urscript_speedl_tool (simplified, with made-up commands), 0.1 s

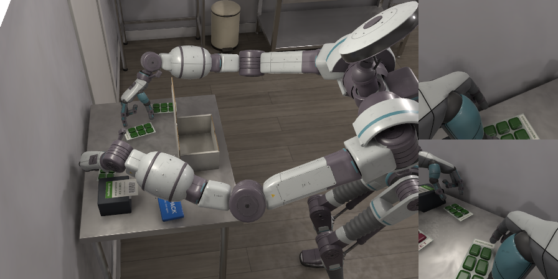R -302 1246 1366, 17 91 -39, -92 0 -40, 65, tips 22 0 154, 21 115 155, 8 54 92. L -407 1223 1076, 1 89 46, 100 0 -1, 40, tips 22 -17 153, 21 -99 155, 8 -54 93. Base. Camera 1296, 0 71 71, 100 0 0

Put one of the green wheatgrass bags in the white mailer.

right: speedl(in_tool([-0.017, 0.001, 0.070, 0.00, 0.00, 0.00]), a=5)
right: rq_move(134)
right: set_thumb([0.001, 0.067, 0.013])
right: set_index([0.010, -0.078, 0.013])
right: set_middle([0.000, -0.008, -0.025])
left: speedl(in_tool([0.000, 0.000, 0.000, 0.00, 0.00, 0.00]), a=5)
left: rq_move(170)
left: set_thumb([0.000, 0.000, 0.000])
left: set_index([0.000, 0.000, 0.000])
left: set_middle([0.000, 0.000, 0.000])
set_base([0.000, 0.000, 0.00])
